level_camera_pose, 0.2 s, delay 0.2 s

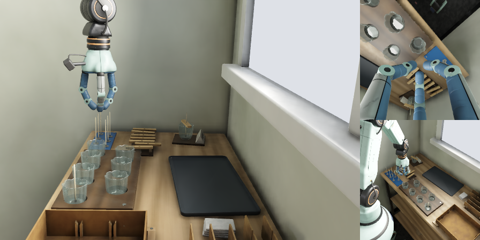R -209 234 989, 0 100 0, -31 0 95, 15, tips 0 -15 147, 13 8 146, -14 7 146. Base. Camera 390, 1 26 97, 100 -4 0
R448558497500600500469500595015t500500500i500500500m500500500 B500500500

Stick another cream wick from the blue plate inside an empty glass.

R447563518499600500461500592015t500499500
